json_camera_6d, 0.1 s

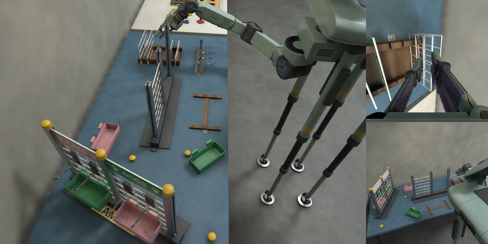R -129 -492 1421, -69 42 59, -71 -52 -47, 16. Base. Camera 931, 0 -66 -75
{"arm": {"position": [-0.129, -0.492, 1.421], "rotation": [-0.109, 0.743, -0.661, -0.715, -0.521, -0.467], "gripper": 0.016}, "base": [0.000, 0.000, 0.000]}

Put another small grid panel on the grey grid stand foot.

{"arm": {"position": [-0.162, -0.494, 1.447], "rotation": [-0.113, 0.745, -0.657, -0.707, -0.525, -0.474], "gripper": 0.016}, "base": [0.000, 0.000, 0.000]}
